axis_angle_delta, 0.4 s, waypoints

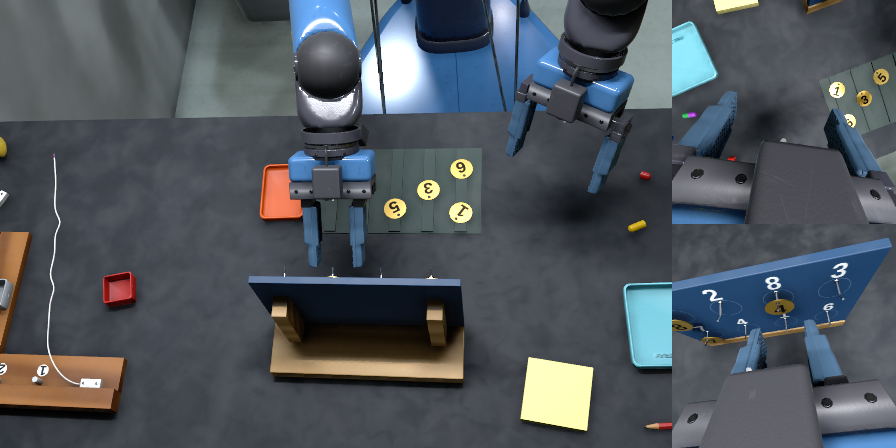R 730 -156 964, 77 -5 -64, -6 -100 0, 42. L 643 106 999, 42 -23 -87, -56 -83 -5, 94. Camera 1127 -4 1883, -43 -15 -89, -1 99 -16

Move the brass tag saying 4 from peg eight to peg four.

right position: 2.4 -0.2 0.1
left position: 0.0 0.0 0.0
